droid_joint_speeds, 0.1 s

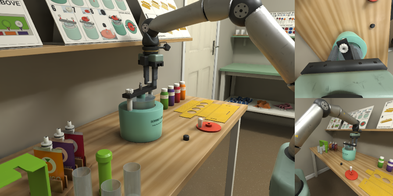R joints -7 35 -9 69 6 76 -76, 647 14 211, 0 0 -100, -96 28 0, 39. Torso joints 407. Camera 102 857 424, 53 -80 -27, -83 -55 0

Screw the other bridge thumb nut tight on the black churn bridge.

[-0.09, 0.00, -0.17, 0.01, 0.10, 0.00, 0.74, 0.84, 0.000]
